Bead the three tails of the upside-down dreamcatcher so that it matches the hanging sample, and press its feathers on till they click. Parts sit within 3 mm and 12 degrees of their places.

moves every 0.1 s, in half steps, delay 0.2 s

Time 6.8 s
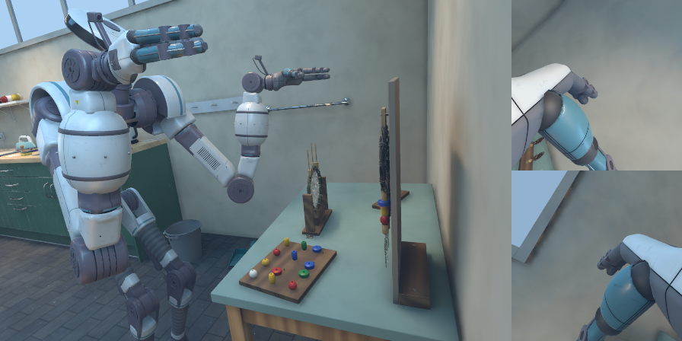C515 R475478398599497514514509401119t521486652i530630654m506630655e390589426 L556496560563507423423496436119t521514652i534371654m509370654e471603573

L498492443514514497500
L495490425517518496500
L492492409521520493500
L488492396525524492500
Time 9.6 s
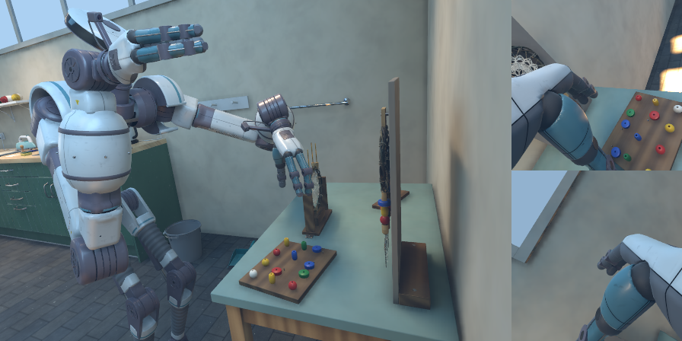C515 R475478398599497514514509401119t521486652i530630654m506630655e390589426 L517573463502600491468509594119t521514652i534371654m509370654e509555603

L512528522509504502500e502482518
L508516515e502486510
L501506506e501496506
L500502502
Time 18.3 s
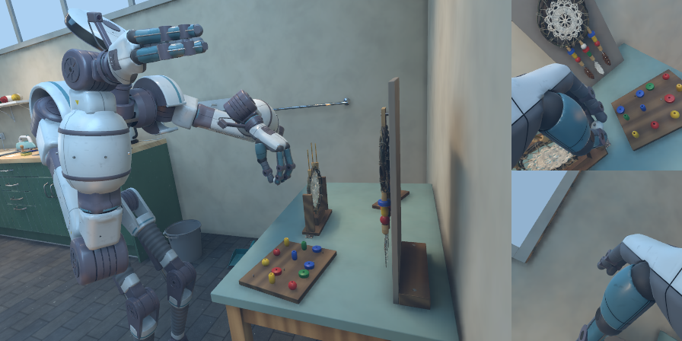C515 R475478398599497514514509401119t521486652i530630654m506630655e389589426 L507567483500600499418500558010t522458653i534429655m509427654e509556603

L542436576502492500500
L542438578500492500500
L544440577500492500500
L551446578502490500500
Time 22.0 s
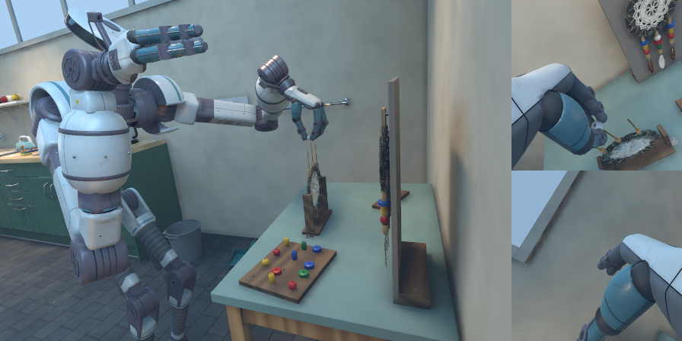C515 R475478398599497514514509401119t521486652i530630654m506630655e390589426 L540545513500600500410500543010t521459654i534430654m509427654e508537630

L504506501
L504506501
L502506501
L500510502
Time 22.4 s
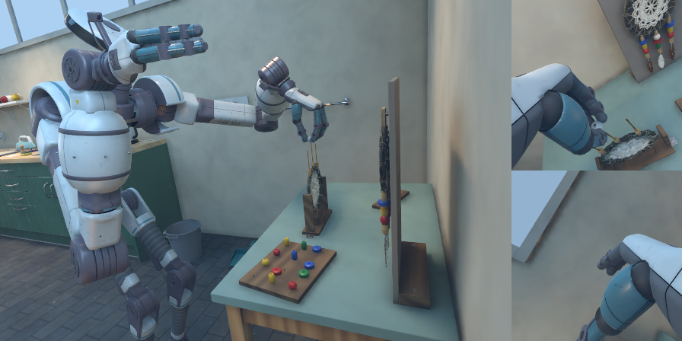C515 R475478398599497514514509401119t521486652i530630654m506630655e390589426 L540546513500600500410500543010t521459654i534430654m509427654e507538630

L500512500
L500512500
L500512500
L500512500
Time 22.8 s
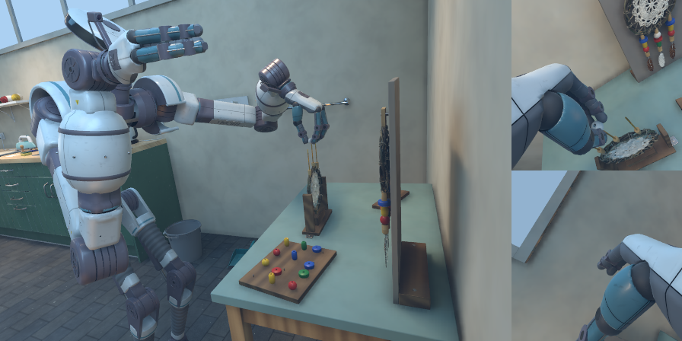C515 R475478398599497514514509401119t521486652i530630654m506630655e390589426 L540548513500600500410500543010t521459654i534430654m509427654e507538631

L500512500
L500512500
L498512500
L498512500
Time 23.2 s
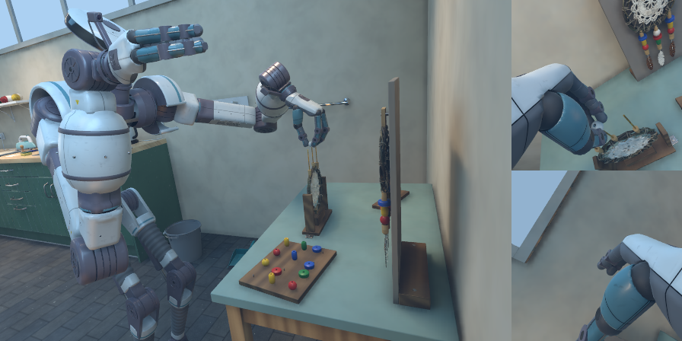C515 R475478398599497514514509401119t521486652i530630654m506630655e390589426 L541551513500600500410500543010t521459654i534430654m509427654e506539631

L500512500
L500510500
hold
hold
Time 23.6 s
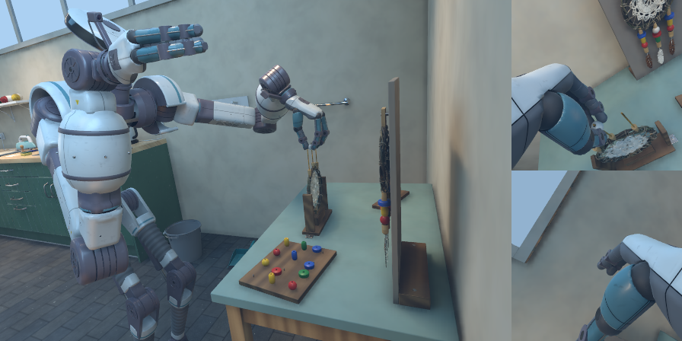C515 R475478398599497514514509401119t521486652i530630654m506630655e390589426 L540553513500600500410500543010t521459654i534430654m509427654e506540632

hold
L500508500
L500520500
L500536500
L500544500
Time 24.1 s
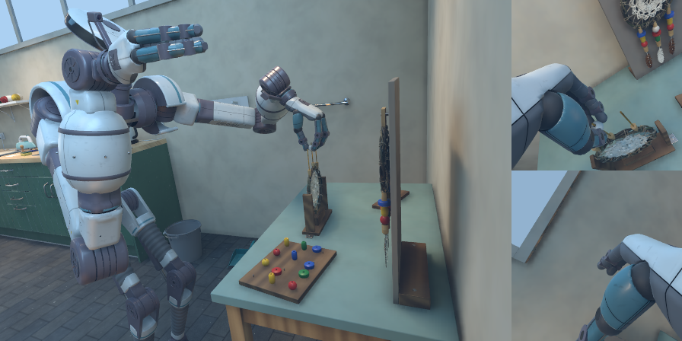C515 R475478398599497514514509401119t521486652i530630654m506630655e390589426 L540554513500600500410500543010t521459654i534430654m509427654e505540632

L500542500
L500528500t500492498i499504499m500504499
L500514500t500497499i500501499m500501499
Lt500501500i500499500m500499500
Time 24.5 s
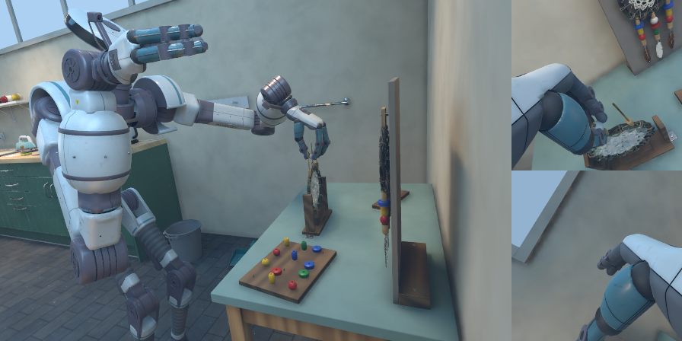C515 R475478398599497514514509401119t521486652i530630654m506630655e390589426 L540562513500600500410500543010t521459654i534430654m509427654e504543634

hold
Lt500501500i500499500m500499500
Lt500501500i500499500
Lt500503500i500497500m500497500
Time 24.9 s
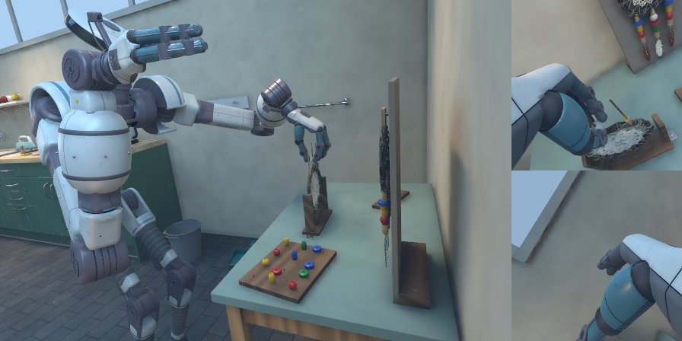C515 R475478398599497514514509401119t521486652i530630654m506630655e390589426 L540564513500600500410500543013t521460654i534428654m509425655e503544635

Lt500506500i500491500m500493500
Lt500507500i500490500m500491500
Lt501504500m500494500
Lm500498500
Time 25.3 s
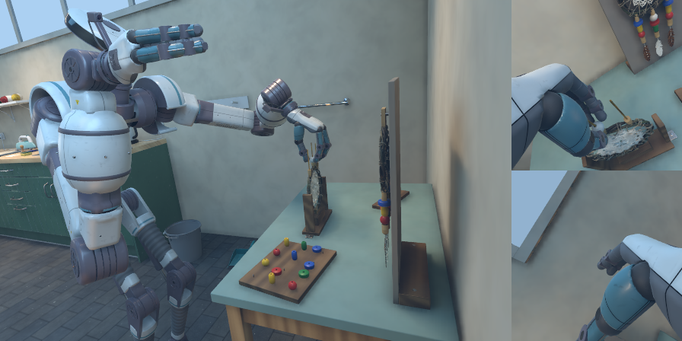C515 R475478398599497514514509401119t521486652i530630654m506630655e390589426 L540564513500600500410500543020t521463654i534425654m509422654e503544635

hold
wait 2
L500488500
L500472500
L500444500e512478491
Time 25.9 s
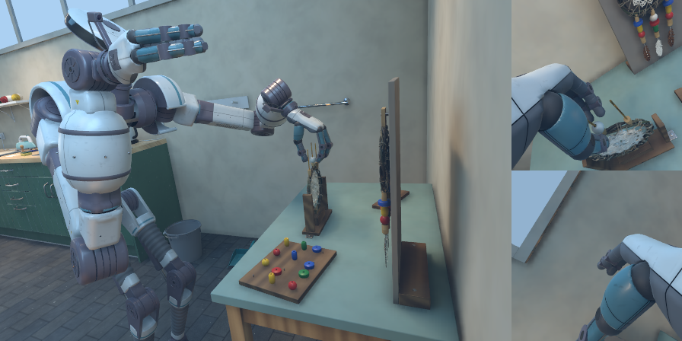C515 R475478398599497514514509401119t521486652i530630654m506630655e390589426 L540564513500600500410500543030t522467654i534417654m509417654e503544635

L500424500e519470485
L500410500
L500416500
L500432500
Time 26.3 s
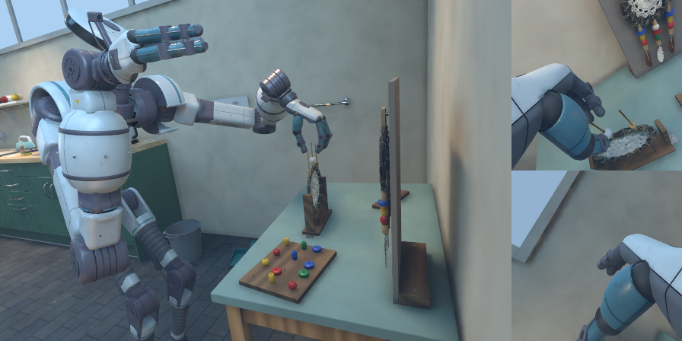C515 R475478398599497514514509401119t521486652i530630654m506630655e390589426 L541554513500600500410500543030t522467654i534417654m509417654e506540633

L500458500
L500482500
hold
hold
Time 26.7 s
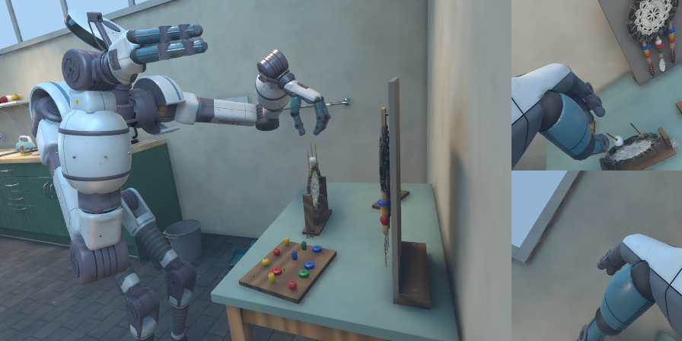C515 R475478398599497514514509401119t521486652i530630654m506630655e390589425 L540540513500600500410500543030t522467654i534417654m509417654e509536628

L500500500
hold
Lt500505501i499493502m499504497
Lt499519502i496477503m498519483
Lt499534501i493465501m498526463
Lt500539498i491467498m500522451
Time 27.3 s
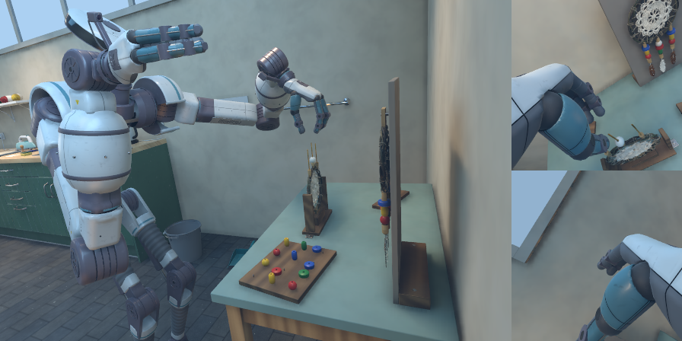C515 R475478398599497514514509401119t521486652i530630654m506630655e390589425 L540539513500600500410500543033t521470654i534413656m508419652e509535628

Lt501529496i493475495m501510459
Li494488496m501503480
Lm501502492
Li498498499m500500496
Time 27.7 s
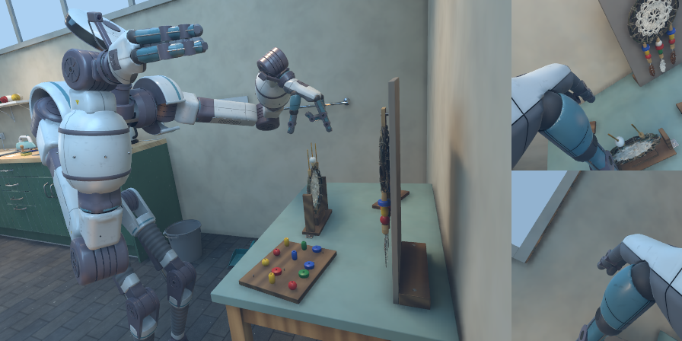C515 R475478398599497514514509401119t521486652i530630654m506630655e390589425 L540539513500600500410500543081t521511653i524374654m508446599e509535628

hold
Lm500499498
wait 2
L497512488t500499500i500509502
L493526473t500495501i500512502
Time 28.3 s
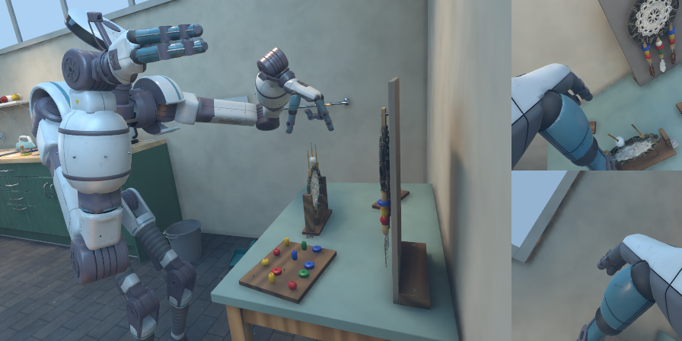C515 R475478398599497514514509401119t521486652i530630654m506630655e390589425 L540539513500600500410500543085t522514652i522370652m508446593e509535628

L488550453500498500500t500492501i500514501
L484566436t500490501i500511500
L479576427500498500500t500490500i500510500e504540443
L479578425500496500500t500490500i500510499e504540441
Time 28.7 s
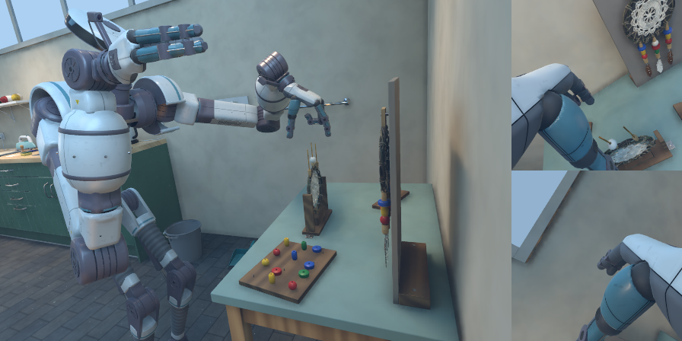C515 R475478398599497514514509401119t521486652i530630654m506630655e390589425 L539544508500600500410500543075t522509653i522383654m508446593e510539624

L479578425t499489500i500511493
L478580423t499489500i501511488
L478576423500498498500t500490497i502510484
L479580425500496498500t501490491i502509488
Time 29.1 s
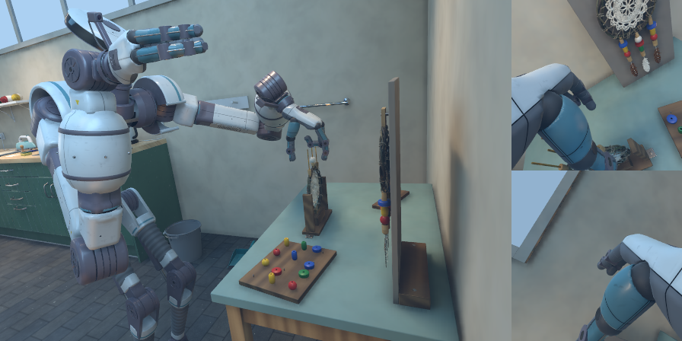C515 R475478398599497514514509401119t521486652i530630654m506630655e390589426 L535560492499600500409499541055t522496653i522397652m508446593e511548611

L477580425t502489484i501503493e489542439
L479578425498498500500t502490483i501503497e489538439
L479576425498498499500t501491488i500503499e486538437
L477580425500496498500t501496495e482542437
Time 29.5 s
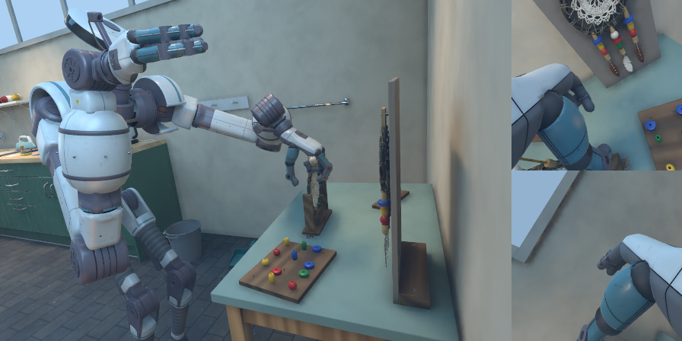C515 R475478398599497514514509401119t521486652i530630654m506630655e390589426 L530577476500600501408499539034t523482645i524409636m508446593e509557597

L479580425t500498499i500502500e479538435
L479580425500498500500t500499500e478536436
L479576427498498500500e476536436
L480570431498498499500i500501500e477532440
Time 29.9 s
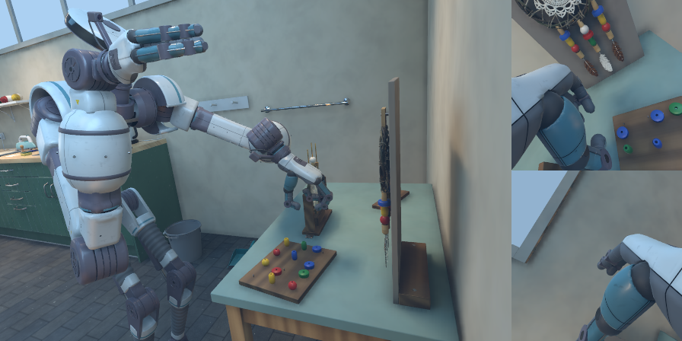C515 R475478398599497514514509401119t521486652i530630654m506630655e390589426 L526593460500600501407500537025t524474633i525412635m508446593e506565583

L484556446498498499500t500497499i500503499m500500498
L491538465t500499500i500501500m500500499
L496518483t500499500i500499500m500500501
Lm500500501
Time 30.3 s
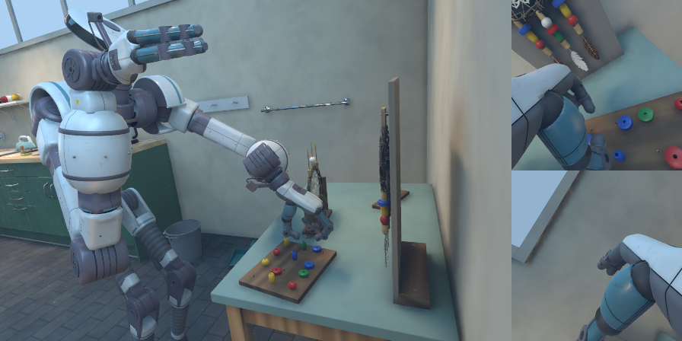C515 R475478398599497514514509401119t521486652i530630654m506630655e390589426 L522608446500600500407500535023t524472633i525413635m508446593e501572571

hold
hold
L500514492
L499530482
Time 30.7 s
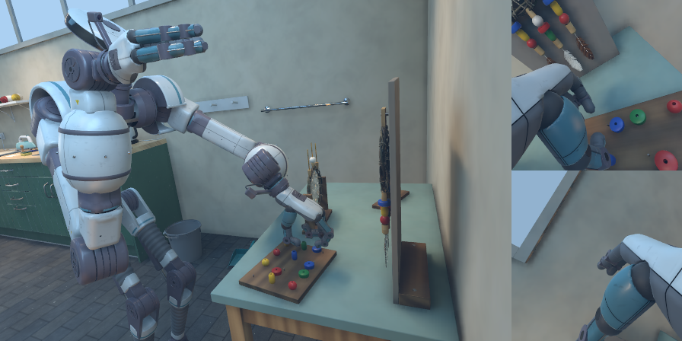C515 R475478398599497514514509401119t521486652i530630654m506630655e390589426 L521610444500600500406500535022t524471633i525412635m508446593e500573569

L498544476
L498546476e488510478
L498544484
L498534492
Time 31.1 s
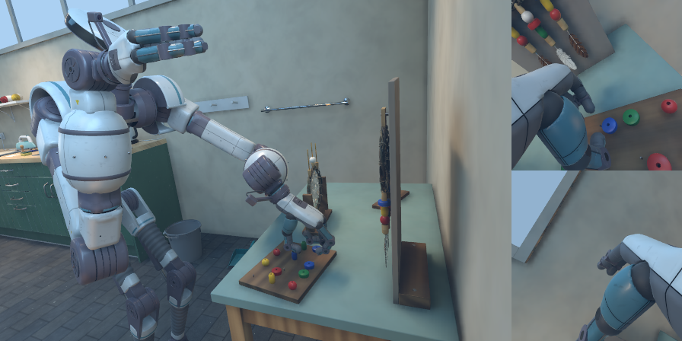C515 R475478398599497514514509401119t521486652i530630654m506630655e390589426 L521615441500600500407500535022t524471633i525412635m508446593e498575567

L500520500
hold
hold
hold
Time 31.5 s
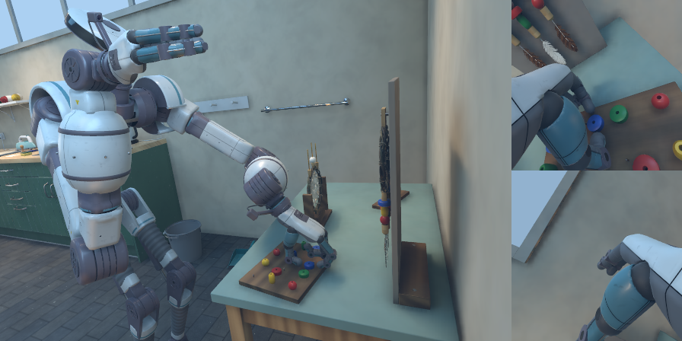C515 R475478398599497514514509401119t521486652i530630654m506630655e389589426 L521623439500600500406500535022t524471633i525412635m508446593e496577565

L500500500
L500502500
L500504500
L500504500
L500506500t500498500i500501501
Lt500495500i500504501
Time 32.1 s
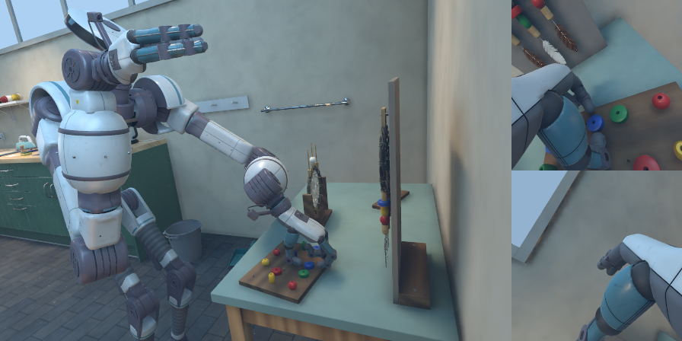C515 R475478398599497514514509401119t521486652i530630654m506630655e389589426 L521623439500600499406500535022t524471633i525412635m508446593e496577565

hold
L498504500i500504501
Li500504501
Lt500499500i500505500
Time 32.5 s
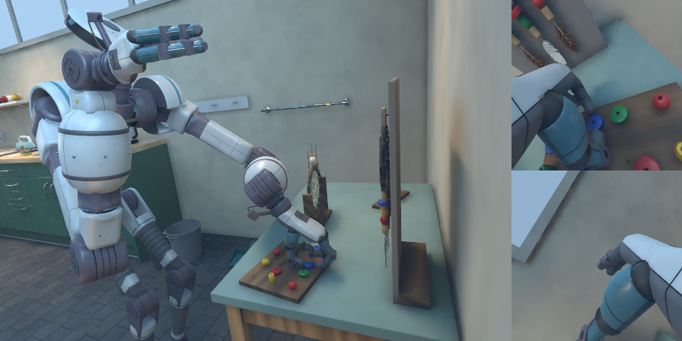C515 R475478398599497514514509401119t521486652i530630654m506630655e389589426 L521623439500600499406500535016t524467633i525415635m508446593e496577565

Lt500498500i501505500
Lt500497500i500505500
Lt500501500i500500501
Lt500500499i500501500m500500499
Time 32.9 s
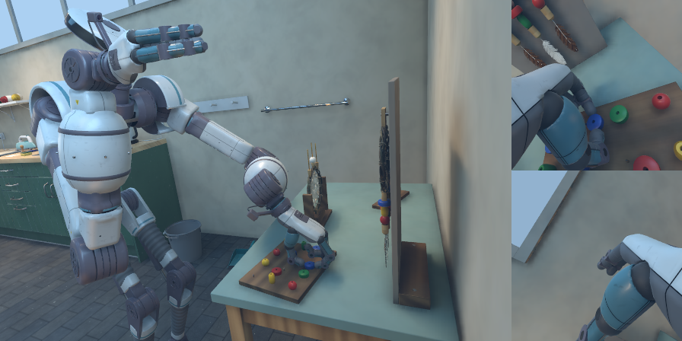C515 R475478398599497514514509401119t521486652i530630654m506630655e389589426 L521623439500600499406500535012t524465633i526420635m508446593e496577565

L500506500t501497499i501503499m500500496
Lt501495498i501504498
Lm500500496
Lt500495498i500505499m500500496
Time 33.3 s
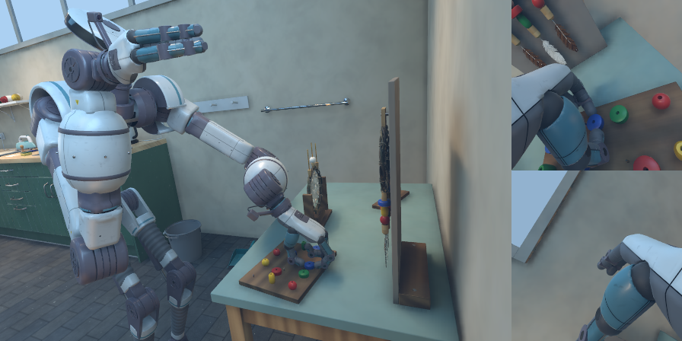C515 R475478398599497514514509401119t521486652i530630654m506630655e389589426 L521623439500600499406500535011t524465633i526421634m508446590e496577565

Lm500500496
Lt500496499m500500496
Lt501496499m500500496
L500498500
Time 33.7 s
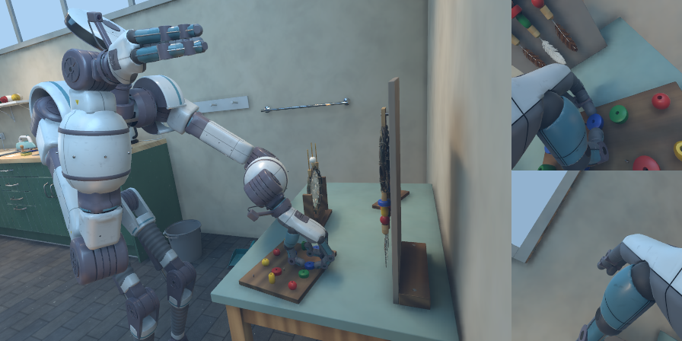C515 R475478398599497514514509401119t521486652i530630654m506630655e389589426 L521623439500600499406500535010t524464632i526422634m508446585e496577565

L500486500m500500496
L500470502
L501450506t501495498i501505498m500499497
L505440513
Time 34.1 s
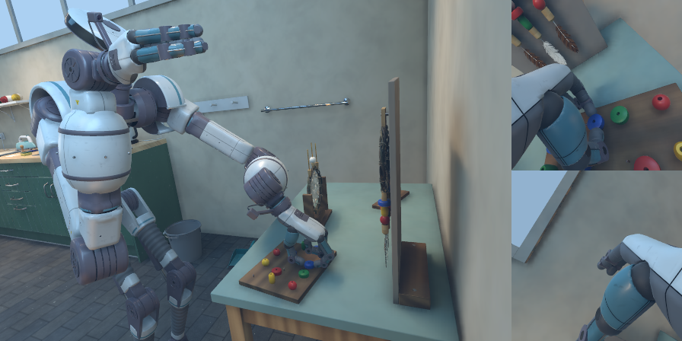C515 R475478398599497514514509401119t521486652i530630654m506630655e389589426 L521621439500600499406500535010t524464633i526422635m508445581e496577565

L515432527e523470519
L524428546e530466536
L531420558502502500500e531462548
L533418566e530464554
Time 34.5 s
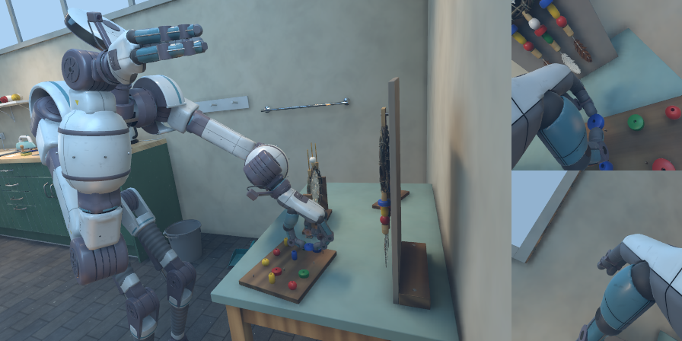C515 R475478398599497514514509401119t521486652i530630654m506630655e389589426 L523608443500600499406500535010t524464633i526422635m508444579e499573567

L538412567500502502500e528460555
L536416567500502502500e527460557
L536414567e524456556
L536414567502502501500
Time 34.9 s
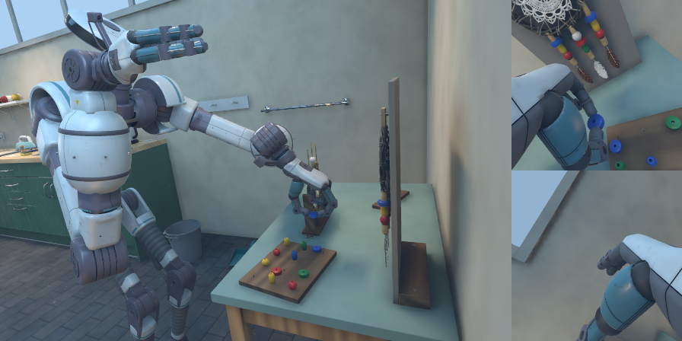C515 R475478398599497514514509401119t521486652i530630654m506630655e389589426 L530591457500600499407500537010t524464633i526422635m508444579e506565578

L538412567
L536416567500502502500
L536416567500502500500
L536416569500504500500e514452554
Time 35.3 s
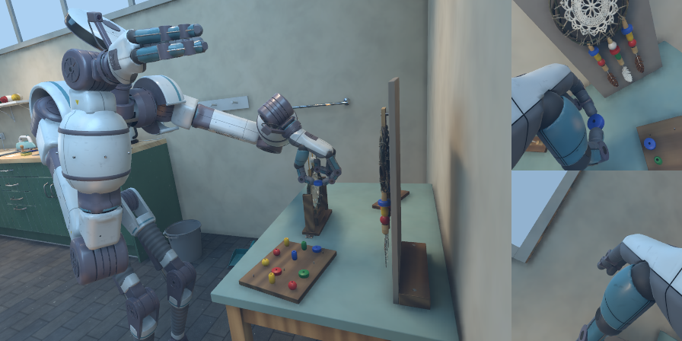C515 R475478398599497514514509401119t521486652i530630654m506630655e389589426 L538573471500600500407500538010t524464633i526422635m508444579e510556590

L533420574e511452561
L531428581500502502500e505456567
L525442591500502502500e497464579
L521454600502504500500
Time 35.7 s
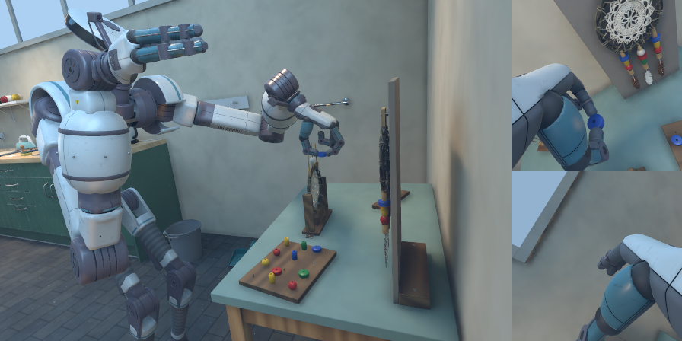C515 R475478398599497514514509401119t521486652i530630654m506630655e389589426 L545556486500600500408500540010t524464633i526422635m508444579e513547602

L515474610
L510488611500502500500
L501508611
L497520602500502502500
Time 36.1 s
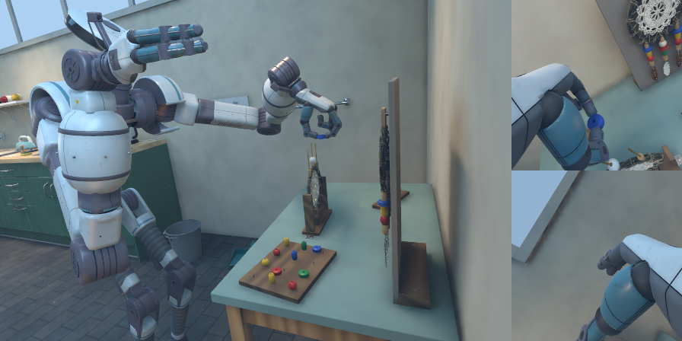C515 R475478398599497514514509401119t521486652i530630654m506630655e390589425 L549548507501600500409500542010t524464633i526422635m508444579e510540620

L495522578
L494516551e471474563
L498510523
hold
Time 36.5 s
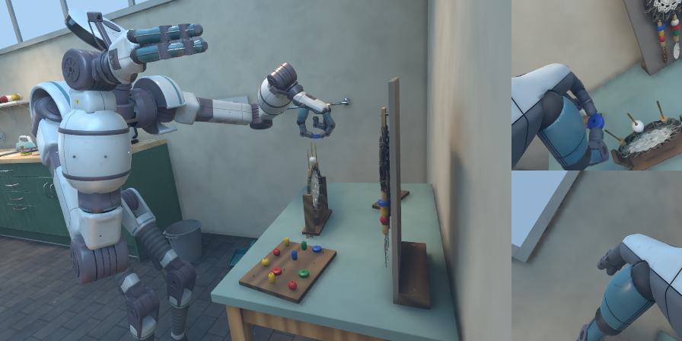C515 R475477398599497514514509401119t521486652i530630654m506630655e390589426 L548551526500600500410500543010t524464633i526422635m508444579e502536643

hold
hold
hold
L497500497
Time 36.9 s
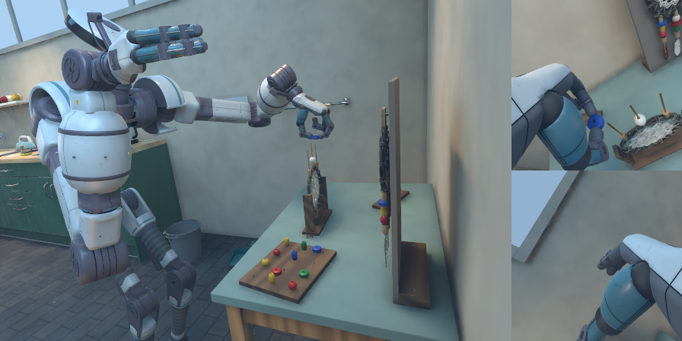C515 R475478398599497514514509401119t521486652i530630654m506630655e389589426 L548552528500600500410500543010t524464633i526422635m508444579e500533647

L494502493
L493504489
L493504489
L494504491
L494502491
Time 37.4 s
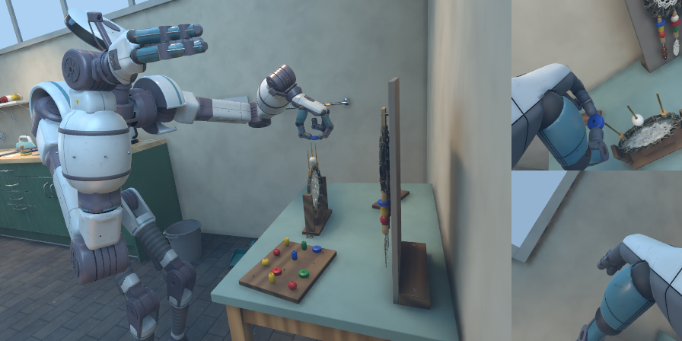C515 R475478398599497514514509401119t521486652i530630654m506630655e390589426 L547553527500600500410500543010t524464633i526422635m508444579e500534646

L496504493
L501506496
L504508499
L504506501
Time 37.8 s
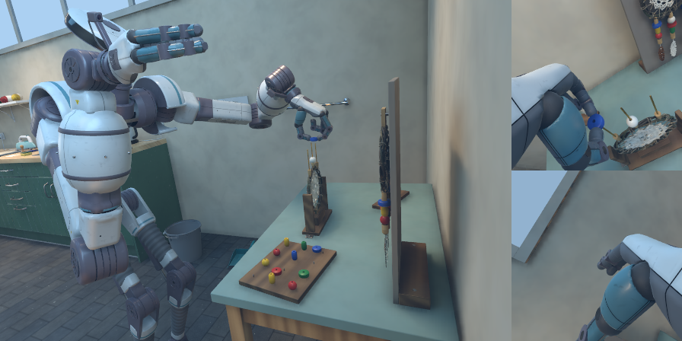C515 R475478398599497514514509401119t521486652i530630654m506630655e390589426 L546553525500600500410500543010t524464633i526422635m508444579e501535644

L502506501
L502506501
L502506500
L502508500
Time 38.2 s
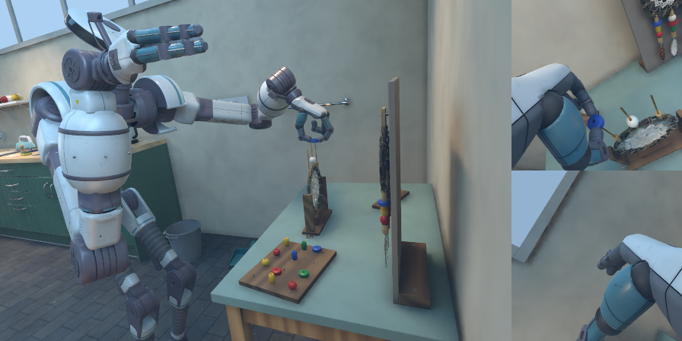C515 R475478398599497514514509401119t521486652i530630654m506630655e390589426 L547555525500600500410500543010t524464633i526422635m508444579e501536644

L500510500
L500512500
L498512500
L498512500
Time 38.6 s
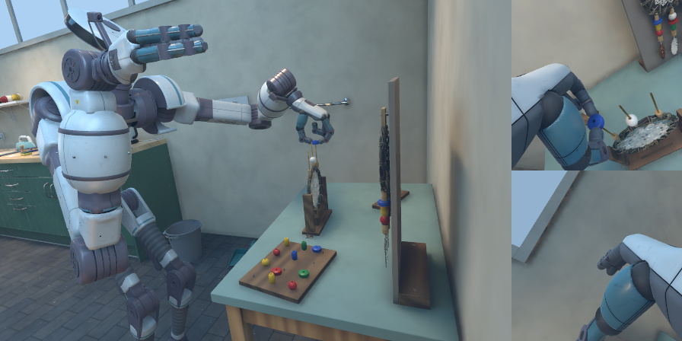C515 R475478398599497514514509401119t521486652i530630654m506630655e390589426 L547556525500600500410500543010t524464633i526422635m508444579e500536645

L500512500
L500512500
L500510500
L500506500
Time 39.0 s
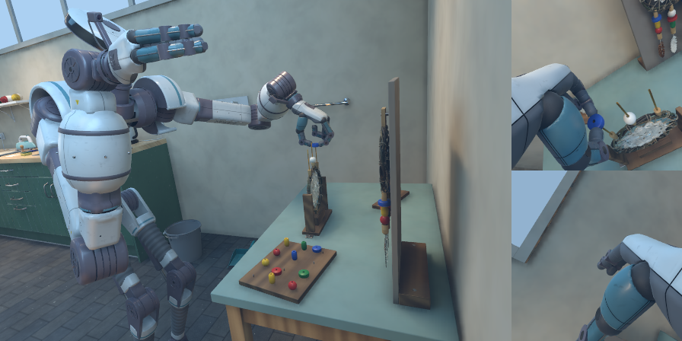C515 R475478398599497514514509401119t521486652i530630654m506630655e390589426 L547559525500600500410500543010t524464633i526422635m508444579e500537645

hold
hold
L500510500t501496500i501506498
L500524500
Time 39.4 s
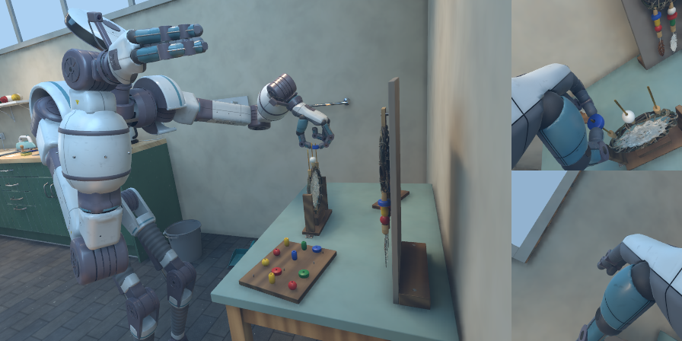C515 R475478398599497514514509401119t521486652i530630654m506630655e390589426 L547560525500600500410500543010t524464633i526422635m508444579e499537645

L500542500
L500554500
L500548500t501493498
L500534500t500495499
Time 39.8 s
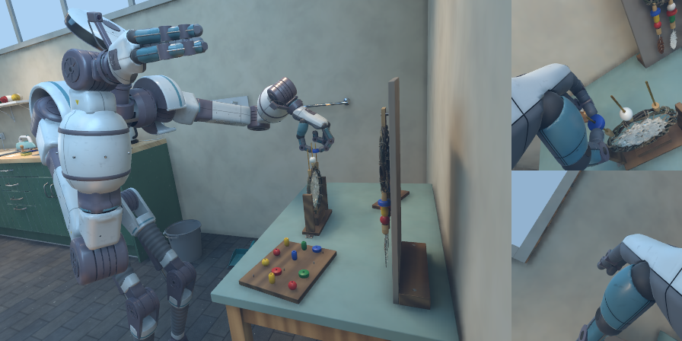C515 R475478398599497514514509401119t521486652i530630654m506630655e390589426 L547565525500600500410499543011t524465634i527423635m508444579e499539646

L500516500t500499500i500501500
Lt500501500i500499500
Lt501502500
Lt501502500
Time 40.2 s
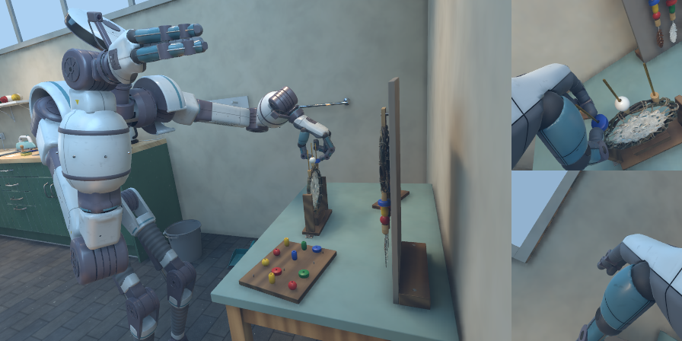C515 R475478398599497514514509401119t521486652i530630654m506630655e390589426 L547571525500600500410500543009t524463634i527424634m508444579e497540647

Lt501502500i500499500
L500500500t500504501i499497500
Lt500508501i499491500m500501504
Lt500509500i499488500m500501508
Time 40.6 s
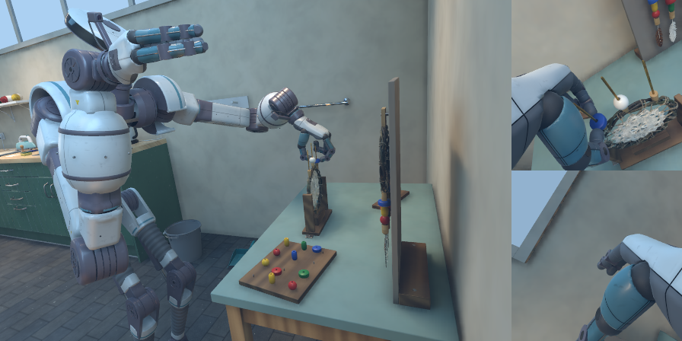C515 R475478398599497514514509401119t521486652i530630654m506630655e390589426 L547573525500600500410500543012t525466633i527422634m508444579e497541647

Lt500504499i499492500m500502509
Li499497501m500500508
Lm500500506
Lm500499504
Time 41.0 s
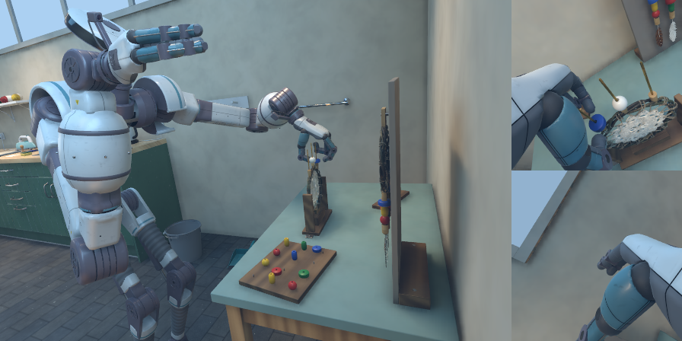C515 R475478398599497514514509401119t521486652i530630654m506630655e390589426 L547573525500600500410500543026t525475634i525411634m508446586e497541647

hold
Lm500500501
Lm500500501
hold
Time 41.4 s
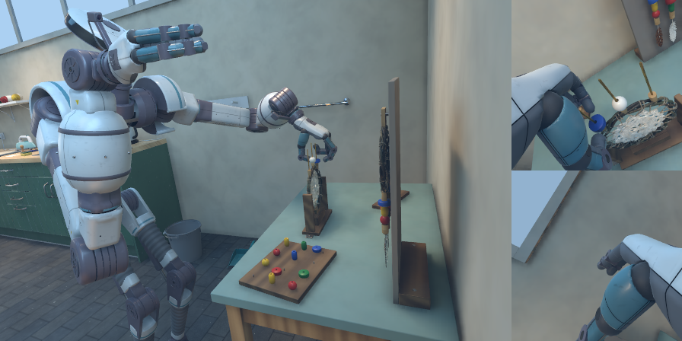C515 R475478398599497514514509401119t521486652i530630654m506630655e390589426 L547572525500600500410500543025t525473633i525411635m508446592e497541647

hold
hold
hold
L500484500
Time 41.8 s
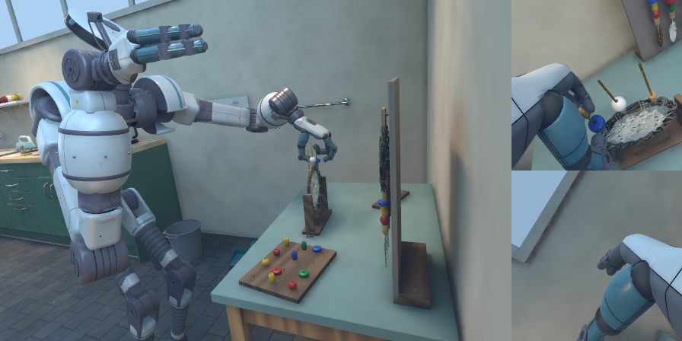C515 R475478398599497514514509401119t521486652i530630654m506630655e390589426 L547572525500600500410500543025t525473633i525411635m508446593e497541647

L500464500
L500432500e513476493
L497412495t499498500i500501500
L484412471500502500500i500502499m500500499
